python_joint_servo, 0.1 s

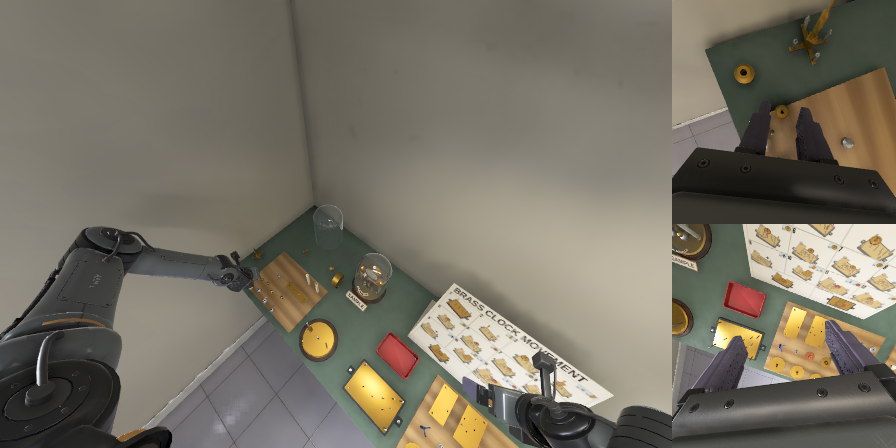R joints 89 62 -101 129 -70 -19 -46, 404 -248 347, 24 9 -97, 35 -94 0, 94. L joints 45 66 -108 83 -13 -35 -32, 356 555 53, 31 36 -88, 76 -64 0, 33. Torso joints 742. Base. Camera 221 40 966, 49 32 -81, 55 -84 0
right.servo_j([1.545, 1.089, -1.765, 2.260, -1.217, -0.333, -0.810])
right.gripper.move(0.094)
left.servo_j([0.786, 1.157, -1.891, 1.447, -0.235, -0.606, -0.562])
left.gripper.move(0.033)
torso.move(0.742)
base.move(0.000, 0.000, 0.000)

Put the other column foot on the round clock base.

left.servo_j([0.758, 1.100, -1.891, 1.344, -0.212, -0.559, -0.562])
